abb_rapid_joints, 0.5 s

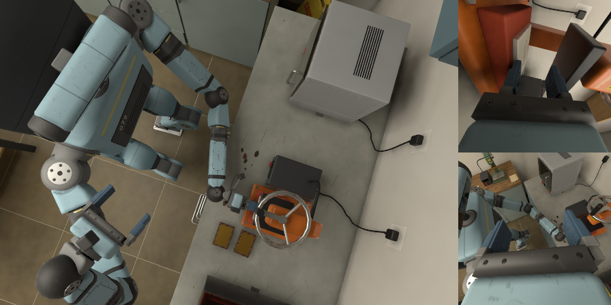R joints 78 46 -5 122 -63 89 14, 351 -271 604, 29 89 -37, 95 -30 2, 94. L joints 54 -12 -77 67 -31 -73 -5, 683 -199 89, 99 -1 -14, 14 0 99, 45. Torso joints 330. Camera 547 -160 1207, -3 12 -99, 95 33 1
T_ROB_R: MoveAbsJ [77.7,46.4,-5.0,122.3,-63.3,88.5,13.9], vmax, fine, tool0;
T_ROB_R: g_MoveTo 94.0;
T_ROB_L: MoveAbsJ [53.8,-11.6,-77.2,66.6,-31.3,-73.2,-4.7], vmax, fine, tool0;
T_ROB_L: g_MoveTo 45.5;
Set_torso [330.2];

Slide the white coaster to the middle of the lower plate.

T_ROB_R: MoveAbsJ [77.3,46.9,-5.9,122.8,-65.1,88.1,14.6], vmax, fine, tool0;
T_ROB_R: g_MoveTo 91.0;
T_ROB_L: MoveAbsJ [53.5,-11.3,-77.1,67.5,-31.6,-73.6,-5.0], vmax, fine, tool0;
T_ROB_L: g_MoveTo 45.6;
